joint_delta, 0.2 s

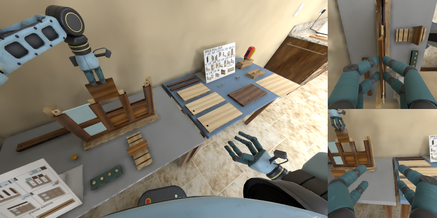R joints -44 120 -57 130 -102 -95 -107, 271 -341 1020, 89 44 -9, 44 -90 -7, 60, tips 19 -38 131, 19 38 131, -19 38 131, -19 -38 131. L joints 109 31 -98 65 103 -98 52, 576 210 1163, 2 1 -100, -95 -31 -2, 0, tips 19 5 130, 19 -10 130, -19 -9 130, -19 6 130. Torso joints 769. Base. Camera 129 -13 1464, 63 -10 -77, -16 -99 0

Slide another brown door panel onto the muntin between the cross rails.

R500500500500500500500501t500499501i500500500m500501500r500499500 L485506497513493516506500t500485492i500524486m500527483r500477486 B500500500
